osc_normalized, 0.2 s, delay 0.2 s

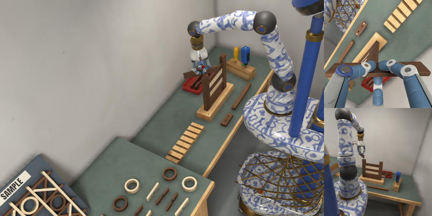R 461 86 359, -4 -1 -100, 98 17 -4, 11, tips 0 -13 146, 10 4 145, -14 8 147. Base. Camera -239 1208 1395, 49 -53 -69, -82 -55 -15

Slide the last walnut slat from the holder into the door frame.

[-0.007, -0.152, 0.001, 0.023, 0.026, 0.223, 1.00, 0.000, 0.000, 0.000, 0.000, 0.008, 0.004, 0.000, 0.000, 0.000, 0.000, 0.000, 0.000]
